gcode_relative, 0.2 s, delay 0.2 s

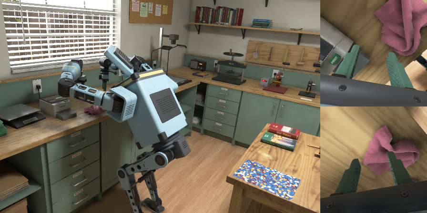R 480 -17 174, 3 2 -100, -81 59 -1, 47. L 559 161 173, 3 -8 -100, -89 -47 2, 47. Base. Camera -915 1332 735, 51 -79 -34, -83 -56 7

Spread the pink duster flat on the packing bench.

T1 G91 G1 X-4.1 Y1.2 Z-5.7 A0.1 B0.0 C-7.6 S47.4
T2 G91 G1 X2.0 Y-6.9 Z-5.6 A-0.1 B-0.6 C-4.0 S47.5
